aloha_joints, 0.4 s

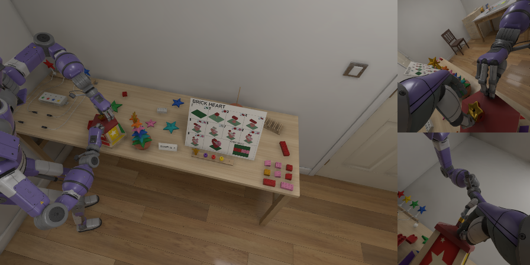R joints 51 43 -69 113 15 11 23, 381 70 889, 30 77 -57, 20 53 82, 0, tips 15 48 122, 24 53 126, 7 53 126, -10 41 61. L joints 124 60 -114 127 69 -39 22, 430 117 928, 0 0 -100, -60 80 0, 51, tips 15 -10 125, 24 -75 125, 6 -76 125, -10 -41 66. Torso joints 430. Base. Camera 621 -831 1909, 21 55 -80, 94 -34 2
[2.166, 1.050, -1.994, 2.209, 1.211, -0.673, 0.377, 0.53, 0.015, -0.010, 0.125, 0.024, -0.075, 0.125, 0.006, -0.076, 0.125, -0.010, -0.041, 0.066, 0.889, 0.753, -1.202, 1.971, 0.259, 0.194, 0.402, 0.00, 0.015, 0.048, 0.122, 0.024, 0.053, 0.126, 0.007, 0.053, 0.126, -0.010, 0.041, 0.061, 0.430, 0.000, 0.000, 0.000]

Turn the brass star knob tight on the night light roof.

[2.133, 0.975, -1.956, 2.229, 1.117, -0.706, 0.516, 0.41, 0.014, -0.022, 0.124, 0.024, -0.075, 0.125, 0.006, -0.076, 0.125, -0.010, -0.041, 0.066, 0.891, 0.744, -1.210, 1.959, 0.257, 0.187, 0.402, 0.00, 0.016, 0.049, 0.121, 0.023, 0.047, 0.124, 0.006, 0.048, 0.123, -0.010, 0.041, 0.061, 0.430, 0.000, 0.000, 0.000]
